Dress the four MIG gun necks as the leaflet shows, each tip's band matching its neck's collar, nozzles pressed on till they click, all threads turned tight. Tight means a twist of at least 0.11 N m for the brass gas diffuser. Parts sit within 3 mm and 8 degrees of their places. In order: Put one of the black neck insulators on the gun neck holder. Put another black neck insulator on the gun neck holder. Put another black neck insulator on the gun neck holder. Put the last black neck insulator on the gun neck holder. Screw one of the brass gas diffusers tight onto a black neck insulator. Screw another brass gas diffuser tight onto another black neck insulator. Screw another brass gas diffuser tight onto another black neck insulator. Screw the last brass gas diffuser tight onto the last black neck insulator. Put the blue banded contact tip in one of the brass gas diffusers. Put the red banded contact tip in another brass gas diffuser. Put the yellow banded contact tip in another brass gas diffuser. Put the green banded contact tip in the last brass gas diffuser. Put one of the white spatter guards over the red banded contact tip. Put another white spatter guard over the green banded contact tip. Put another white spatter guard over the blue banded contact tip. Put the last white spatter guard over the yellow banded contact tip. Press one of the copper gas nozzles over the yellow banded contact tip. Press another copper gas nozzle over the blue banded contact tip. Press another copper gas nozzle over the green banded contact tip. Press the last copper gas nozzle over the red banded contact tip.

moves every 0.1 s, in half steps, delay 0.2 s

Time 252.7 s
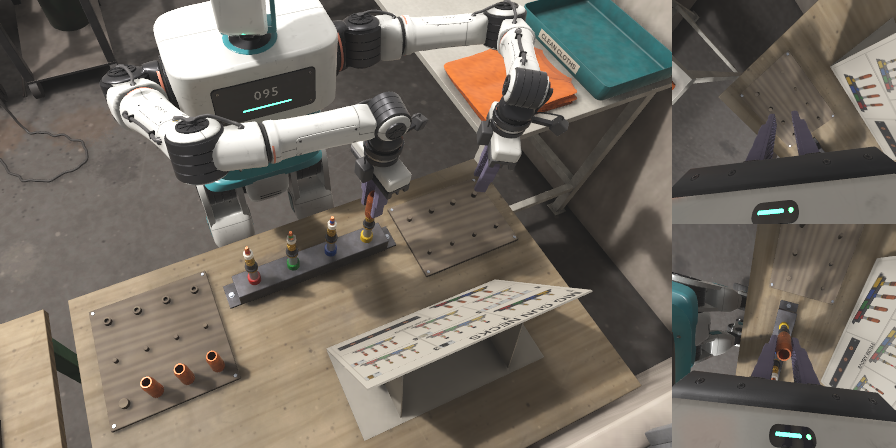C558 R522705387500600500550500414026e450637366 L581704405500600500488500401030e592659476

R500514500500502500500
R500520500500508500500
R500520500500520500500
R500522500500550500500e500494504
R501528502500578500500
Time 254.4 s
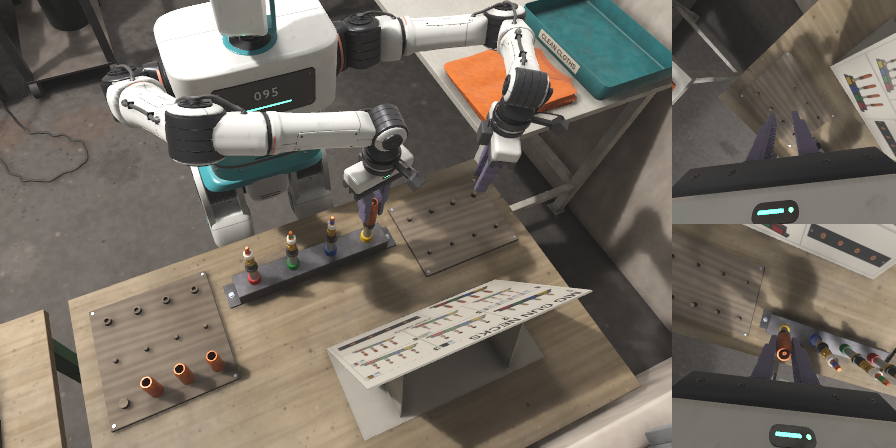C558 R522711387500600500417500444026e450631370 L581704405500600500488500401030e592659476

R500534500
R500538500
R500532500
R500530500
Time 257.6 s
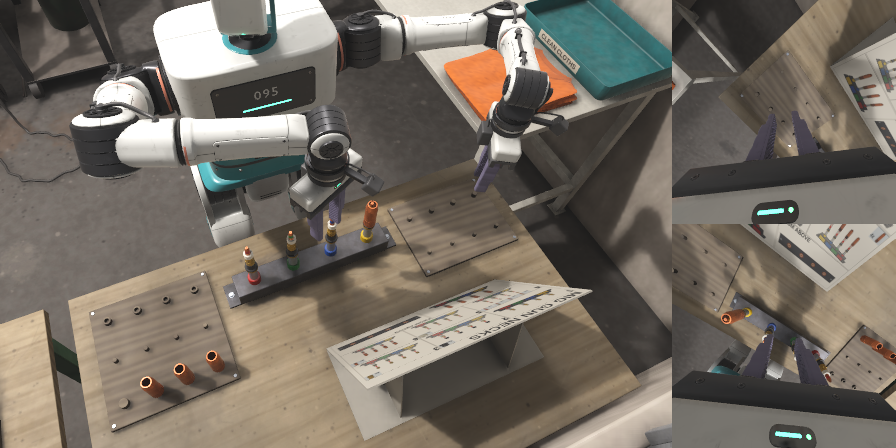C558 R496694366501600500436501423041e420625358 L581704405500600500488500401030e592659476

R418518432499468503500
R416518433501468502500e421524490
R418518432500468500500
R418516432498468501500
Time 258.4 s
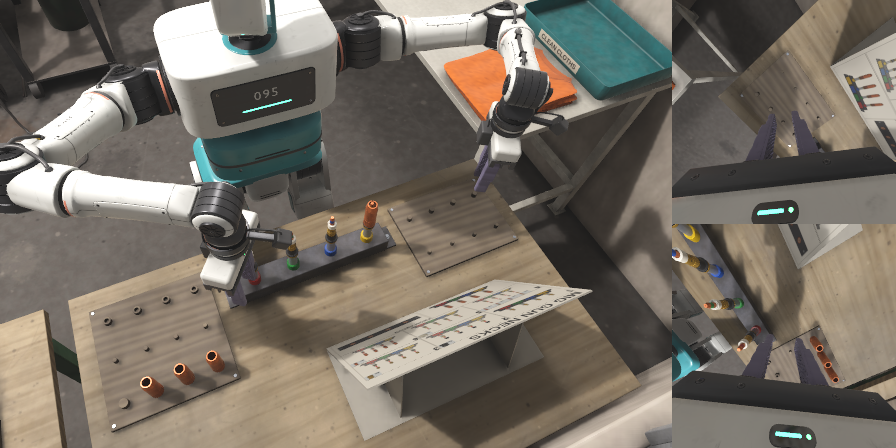C558 R459701336500600500479500402041e385637352 L581704405500600500488500401030e592659476

R419518434498468501500
R420516431500468500500
R418518432500468500500
R419520434498468501500
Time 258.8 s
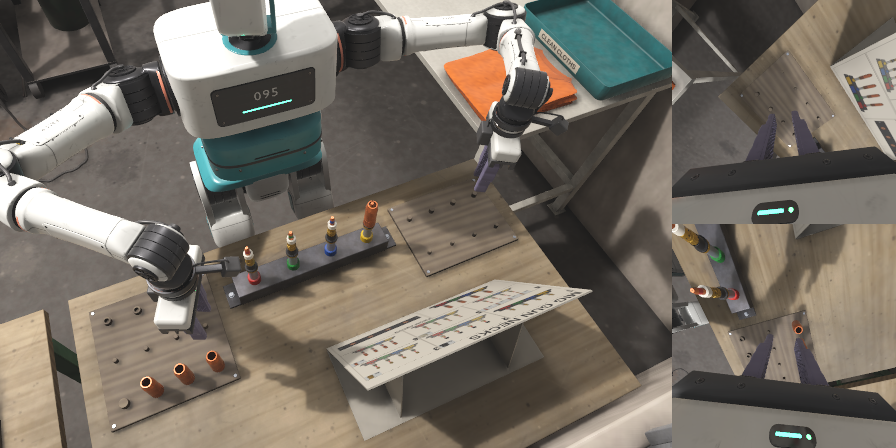C558 R441705322500600500503500400041e373643354 L581704405500600500488500401030e592659476

R426526439499468503500
R436532446499468503500
R456540463498468501500
R475540479498470501500
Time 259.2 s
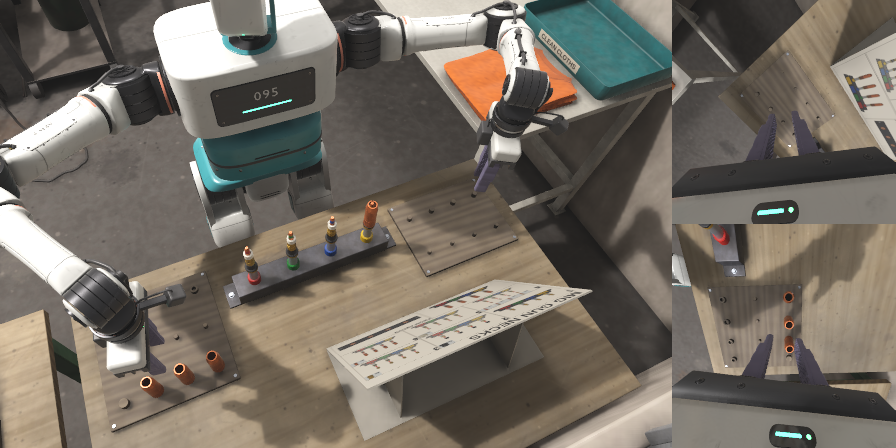C558 R423710308500600501527500404041e366648356 L581704405500600500488500401030e592659476

R489530490498476501500
R497520497500484500500
R500512500500492500500
R500506500
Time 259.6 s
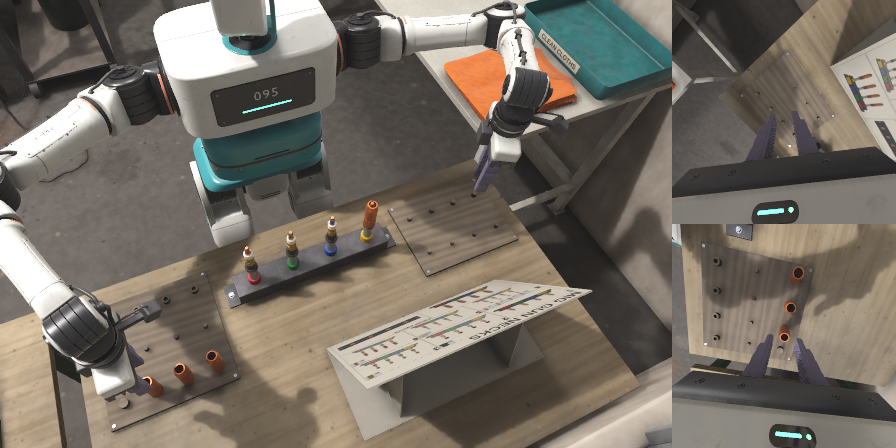C558 R416718302500600500547500412041e364652356 L581704405500600500488500401030e592659476

Re502494499
R500500500500500500500
hold
hold
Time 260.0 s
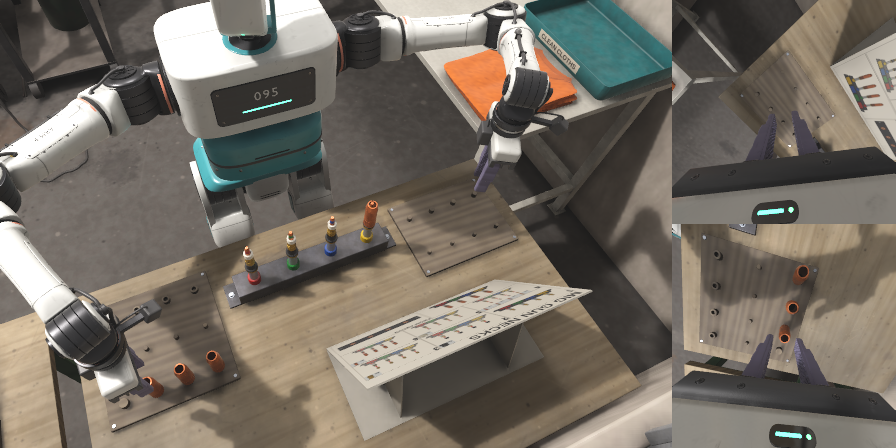C558 R416720302500600500550500414041e364652356 L581704405500600500488500401030e592659476

hold
R502516499
R501534497
R501552497
R500560500
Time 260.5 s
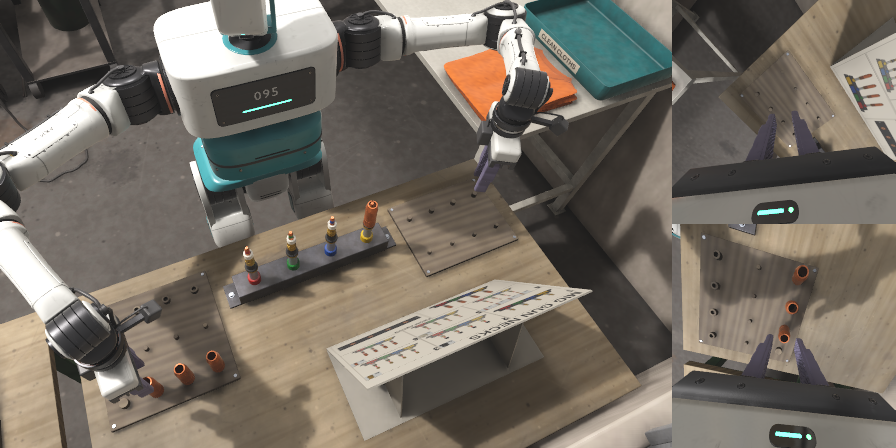C558 R417721302500600500550500414041e364652356 L581704405500600500488500401030e592659476

R500556500
R500546500
R500532500
R500518500
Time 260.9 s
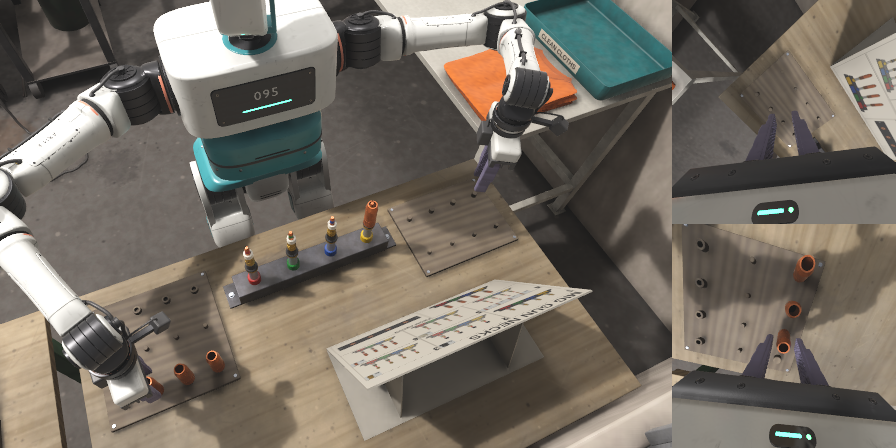C558 R417733302500600500550500414041e365657355 L581704405500600500488500401030e592659476

R500508500
hold
hold
R500500500500500500460
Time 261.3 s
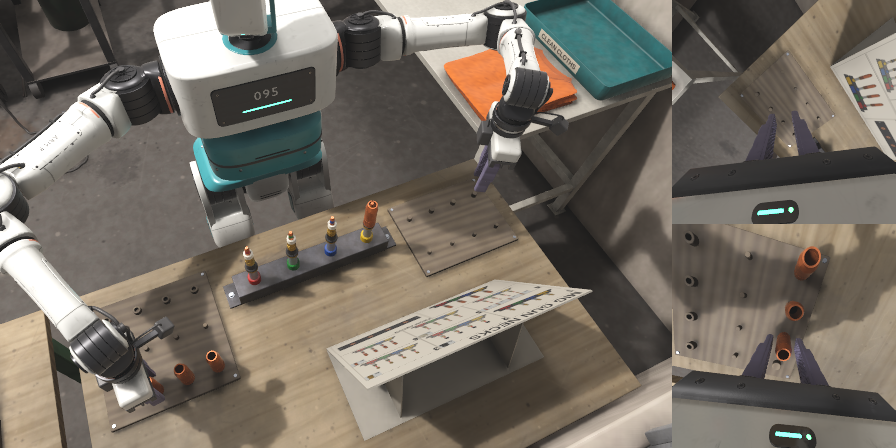C558 R417738302500600500550500414041e365659355 L581704405500600500488500401030e592659476

hold
hold
hold
hold
hold
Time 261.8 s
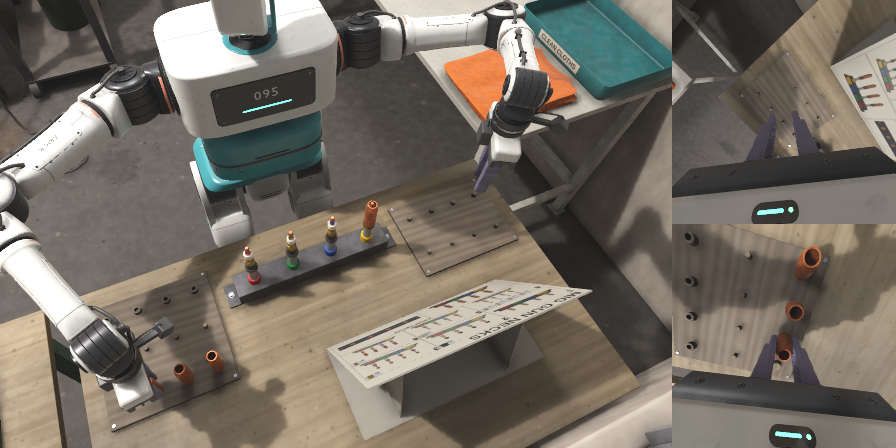C558 R417738302500600500550500414026e365659355 L581704405500600500488500401030e592659476

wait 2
R500486500
R500470500
R500448500
R501430502e498470505
R510412507e503464503
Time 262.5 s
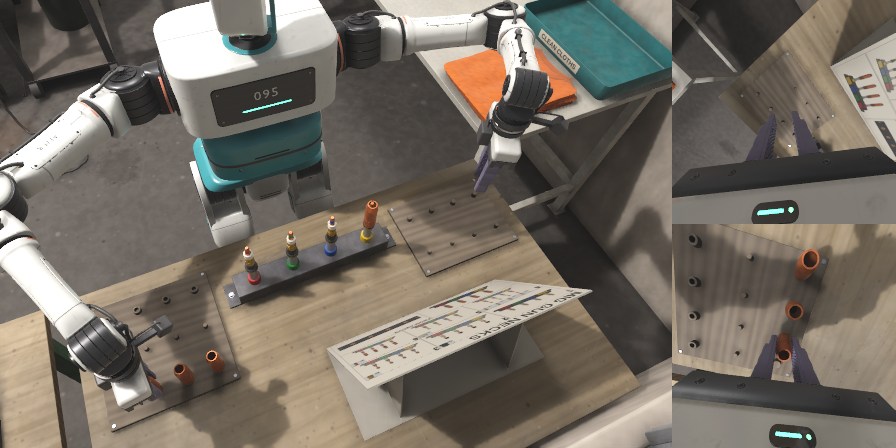C558 R417735302500600500550500414026e365658355 L581704405500600500488500401030e592659476

R518404516500498500500e504462505
R534408531
R546420543
R560436554 L500500500
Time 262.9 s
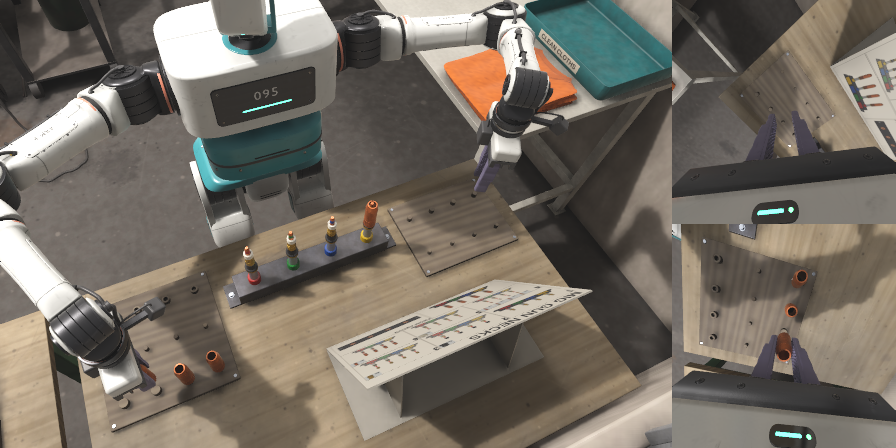C558 R419717303500600500551500414026e365651356 L581704405500600500488500401030e592659476

R568452561
R573466568
R576474569
R574478569e538474491
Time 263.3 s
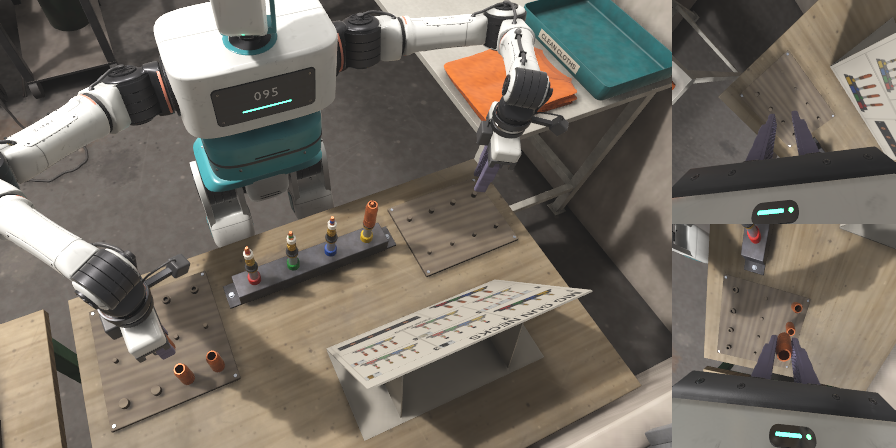C558 R431702314500600500551500414026e369644355 L581704405500600500488500401030e592659476

R576476569502498499500e543470493
R576476569
R576476569
R576476569
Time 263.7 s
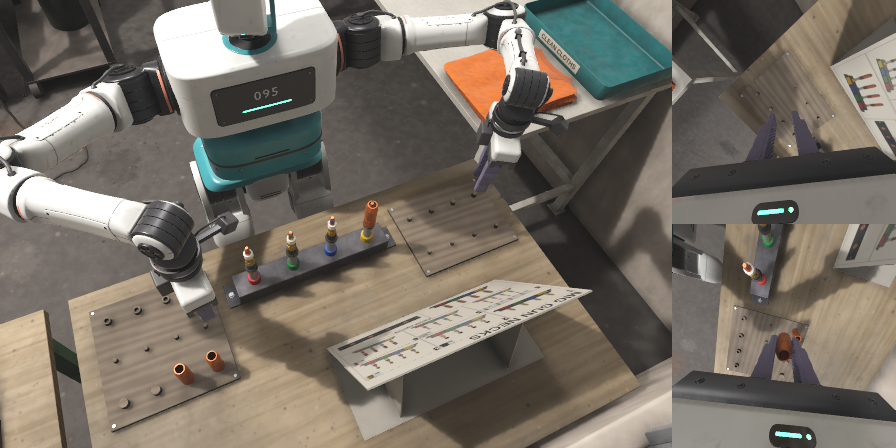C558 R447697329500600500551500414026e377639354 L581704405500600500488500401030e592659476

R576476570
R576478570e567468502
R576476569
R576476569500498500500
